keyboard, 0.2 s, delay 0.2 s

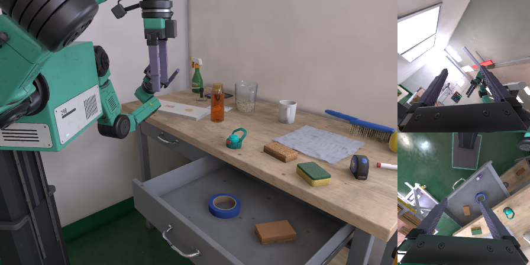R -91 152 668, 0 100 0, 9 0 100, 80. L -122 189 1125, 54 -65 -53, -77 -64 -1, 80. Camera 648, 0 39 92, 100 1 0

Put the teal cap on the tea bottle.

L> d37 f45 s12 i14 q6 j9
